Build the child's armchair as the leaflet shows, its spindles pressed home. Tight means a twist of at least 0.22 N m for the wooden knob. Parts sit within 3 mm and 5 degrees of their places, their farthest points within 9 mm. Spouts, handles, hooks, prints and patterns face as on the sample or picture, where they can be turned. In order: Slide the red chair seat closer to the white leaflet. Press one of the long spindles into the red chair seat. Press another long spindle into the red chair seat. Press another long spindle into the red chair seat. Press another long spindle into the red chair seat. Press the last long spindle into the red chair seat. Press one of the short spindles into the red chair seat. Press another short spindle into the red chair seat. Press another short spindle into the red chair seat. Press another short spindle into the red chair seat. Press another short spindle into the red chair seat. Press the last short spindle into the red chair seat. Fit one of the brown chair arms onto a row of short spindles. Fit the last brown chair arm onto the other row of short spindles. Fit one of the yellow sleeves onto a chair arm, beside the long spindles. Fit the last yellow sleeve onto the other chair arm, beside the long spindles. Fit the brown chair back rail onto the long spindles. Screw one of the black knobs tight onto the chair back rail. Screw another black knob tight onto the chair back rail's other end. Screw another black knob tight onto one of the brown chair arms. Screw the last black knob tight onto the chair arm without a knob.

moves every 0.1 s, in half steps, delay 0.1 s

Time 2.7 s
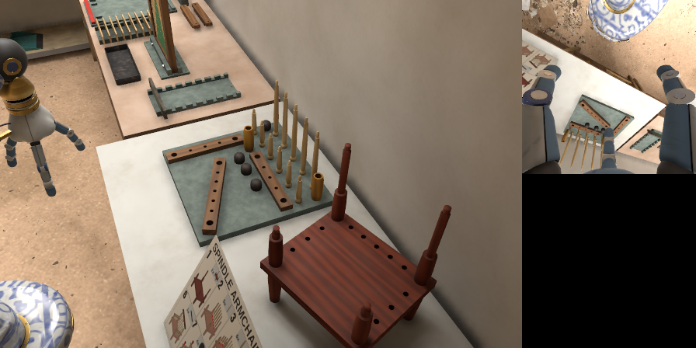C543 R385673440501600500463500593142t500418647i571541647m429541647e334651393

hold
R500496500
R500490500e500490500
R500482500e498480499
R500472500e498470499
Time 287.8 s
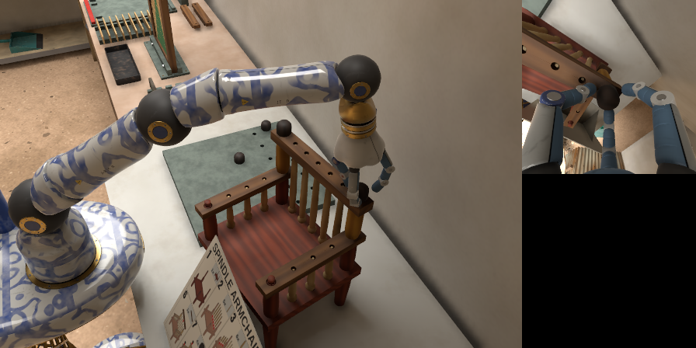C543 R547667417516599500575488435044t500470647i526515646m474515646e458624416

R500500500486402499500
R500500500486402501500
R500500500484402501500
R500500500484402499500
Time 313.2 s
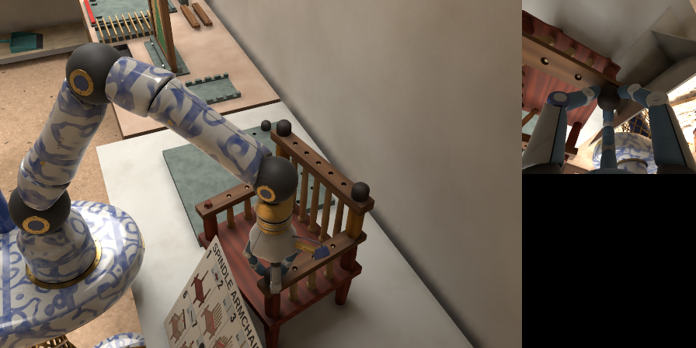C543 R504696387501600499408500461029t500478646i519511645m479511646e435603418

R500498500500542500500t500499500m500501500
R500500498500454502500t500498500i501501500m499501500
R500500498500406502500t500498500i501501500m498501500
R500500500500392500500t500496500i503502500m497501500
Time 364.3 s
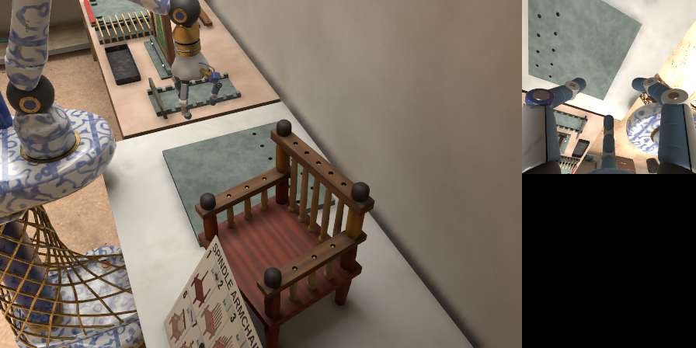C543 R455679508500600500404500472076t500454647i540523647m460523647e378594515

R500498504
R500498502
R500500500
hold
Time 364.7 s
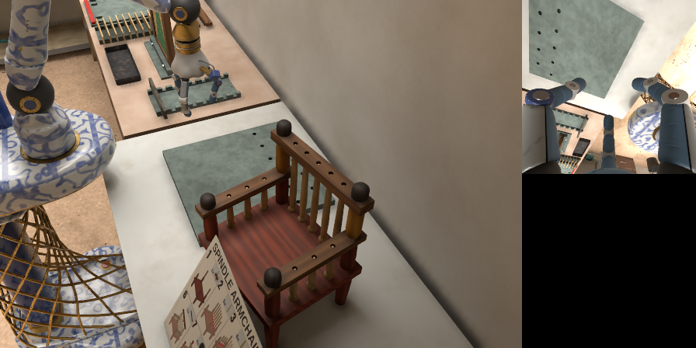C543 R455679509500600501404500472076t500454647i540523647m460523647e377594515

hold
hold
hold
hold
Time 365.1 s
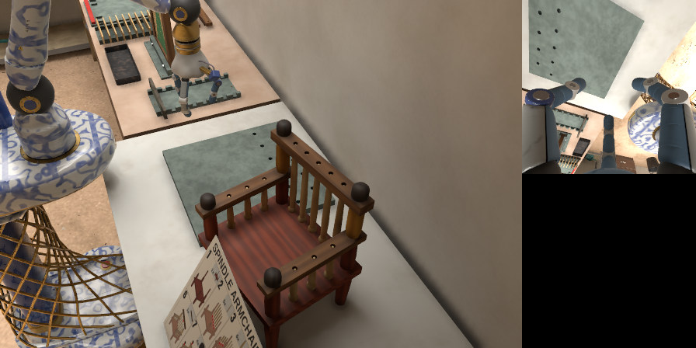C543 R455679509500600501404500472076t500454647i540523647m460523647e377594515

hold
hold
hold
hold
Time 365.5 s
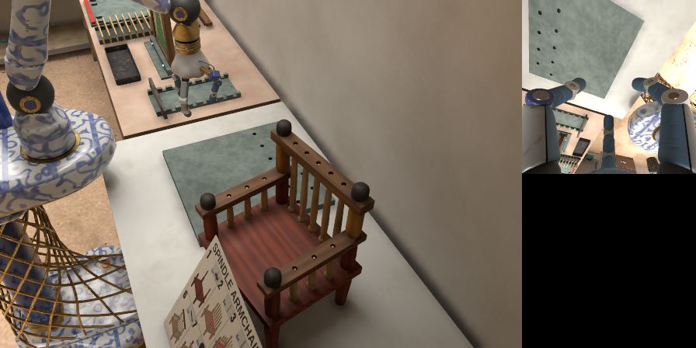C543 R455679509500600501404500472076t500454647i540523647m460523647e377594515

done
